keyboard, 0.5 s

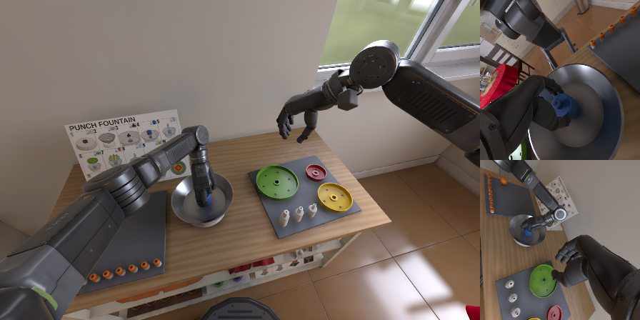R 140 326 399, 0 100 0, -87 0 50, 23, tips 15 28 124, 21 65 125, 4 66 125, -12 66 121, -27 68 109. L -141 611 405, 0 100 0, -24 0 97, 48, tips 15 -15 124, 24 -79 126, 6 -79 126, -10 -42 56, -22 -42 51. Base. Head 0 46. Camera 1458, 0 72 69, 100 0 0

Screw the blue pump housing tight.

L> d1 e10 z6 thumb -1 20 2 index 1 -11 1 middle 0 -11 2 ring 0 1 0
